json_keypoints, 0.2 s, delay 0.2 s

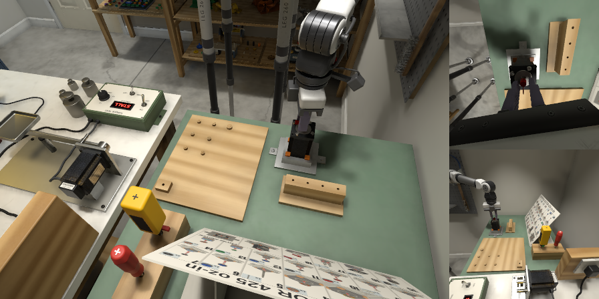R 621 273 137, 0 1 -100, 98 20 0, 20. Base. Camera 1103 255 612, -58 -23 -78, -29 96 -7
{"arm": {"points": [621.6, 272.3, 257.0, 601.4, 269.2, 137.0, 640.7, 277.1, 136.9]}, "base": [0.0, 0.0, 0.000]}

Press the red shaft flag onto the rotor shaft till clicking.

{"arm": {"points": [621.4, 272.7, 272.4, 601.2, 269.6, 152.5, 640.6, 277.6, 152.3]}, "base": [-0.1, 0.1, 0.000]}
